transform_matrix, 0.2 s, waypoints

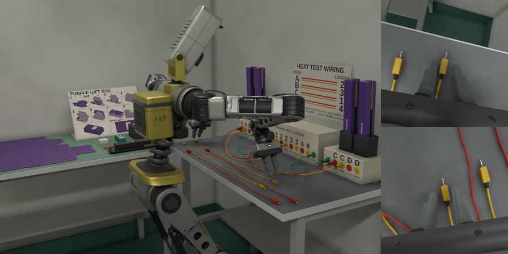R 335 -247 841, -1 -50 -87, -100 1 1, 23. L 334 438 842, -1 50 -87, 100 1 0, 23. Base. Camera -602 -1491 1401, 41 88 -23, 90 -43 -3
right matrix: -0.007 -1.000 -0.013 0.335 -0.866 0.012 -0.499 -0.247 0.499 0.007 -0.866 0.841; gripper: 0.023
left matrix: -0.010 1.000 -0.008 0.334 0.866 0.013 0.500 0.438 0.500 -0.002 -0.866 0.842; gripper: 0.023
base: 0.000 0.000 0.000

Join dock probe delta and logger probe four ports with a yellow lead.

right matrix: -0.007 -1.000 -0.011 0.335 -0.867 0.011 -0.499 -0.250 0.499 0.006 -0.867 0.827
left matrix: -0.010 1.000 -0.006 0.335 0.866 0.012 0.500 0.441 0.500 -0.001 -0.866 0.827
